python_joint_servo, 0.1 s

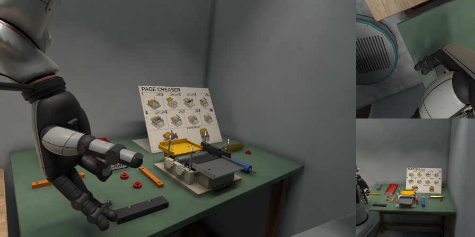R joints -36 33 103 -40 84 -20, 395 175 133, -58 -69 -43, 46 16 -87, 136, tips 21 -16 175, 33 146 178, 9 149 178, -14 57 94, -31 55 84. Torso joints 569. Base. Camera 55 247 335, 87 -45 -20, -44 -89 8
arm.servo_j([-0.626, 0.569, 1.799, -0.704, 1.464, -0.352])
arm.gripper.move(0.136)
arm.move_thumb(0.021, -0.016, 0.175)
arm.move_index(0.033, 0.146, 0.178)
arm.move_middle(0.009, 0.149, 0.178)
arm.move_ring(-0.014, 0.057, 0.094)
arm.move_little(-0.031, 0.055, 0.084)
torso.move(0.569)
base.move(0.000, 0.000, 0.000)

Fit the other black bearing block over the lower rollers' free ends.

arm.servo_j([-0.602, 0.552, 1.812, -0.724, 1.439, -0.201])
arm.move_index(0.033, 0.148, 0.177)
arm.move_little(-0.030, 0.055, 0.084)
